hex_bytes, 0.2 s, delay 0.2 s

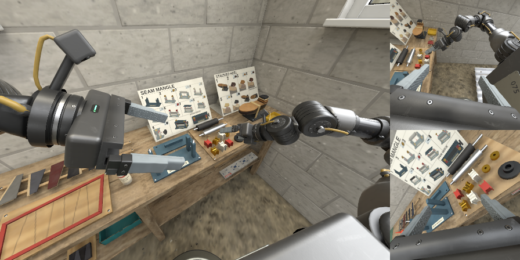R 168 396 437, -53 61 59, 83 52 21, 110. L -51 159 171, 80 51 32, 35 3 -93, 110. Base. Head -17 40. Camera 1376, 0 65 76, 100 0 0

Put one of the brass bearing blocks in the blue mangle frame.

7C87828B777A7CC63D000800800800800800800000800800800800800
